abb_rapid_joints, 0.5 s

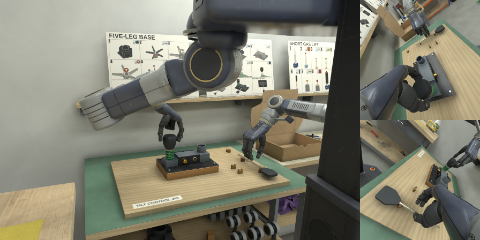R joints 35 53 -71 69 84 -82 -76, 486 -104 72, 0 -1 -100, -19 98 0, 21, tips 15 29 124, 23 65 125, 6 65 125, -10 41 66, -21 39 59. L joints 57 69 -78 81 89 -78 -48, 506 249 161, -6 13 -99, -37 92 15, 62, tips 15 -9 125, 24 -85 126, 7 -85 125, -10 -40 66, -22 -39 59. Torso joints 606. Base. Camera -419 366 448, 96 -16 -22, -17 -99 1
T_ROB_R: MoveAbsJ [35.2,52.5,-70.8,69.2,84.2,-82.1,-76.4], vmax, fine, tool0;
T_ROB_R: g_MoveTo 21.3;
T_ROB_R: Set_thumb [15.4,28.6,124.2];
T_ROB_R: Set_index [23.5,64.7,125.3];
T_ROB_R: Set_middle [5.9,65.3,125.1];
T_ROB_R: Set_ring [-9.6,40.6,66.4];
T_ROB_R: Set_little [-21.2,38.7,59.2];
T_ROB_L: MoveAbsJ [56.6,69.2,-78.3,81.2,88.5,-78.2,-47.9], vmax, fine, tool0;
T_ROB_L: g_MoveTo 61.6;
T_ROB_L: Set_thumb [14.8,-8.5,124.7];
T_ROB_L: Set_index [24.2,-85.1,125.8];
T_ROB_L: Set_middle [6.6,-85.1,125.3];
T_ROB_L: Set_ring [-10.0,-39.9,65.7];
T_ROB_L: Set_little [-21.6,-38.7,59.5];
Set_torso [606.3];
Set_base [0.0,0.0,0.0];

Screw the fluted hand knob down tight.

T_ROB_R: Set_thumb [15.5,28.0,124.3];
T_ROB_R: Set_index [23.5,64.2,125.4];
T_ROB_R: Set_middle [5.9,64.5,125.1];
T_ROB_R: Set_ring [-9.7,40.7,66.6];
T_ROB_R: Set_little [-21.0,38.6,59.1];
T_ROB_L: MoveAbsJ [55.3,64.0,-76.5,94.3,54.4,-84.0,26.3], vmax, fine, tool0;
T_ROB_L: g_MoveTo 61.5;
T_ROB_L: Set_thumb [14.7,-8.6,124.7];
T_ROB_L: Set_index [24.2,-85.3,125.8];
T_ROB_L: Set_middle [6.6,-85.3,125.3];
T_ROB_L: Set_ring [-10.1,-40.0,65.8];
T_ROB_L: Set_little [-21.3,-38.7,59.6];
Set_base [0.0,-0.3,0.0];
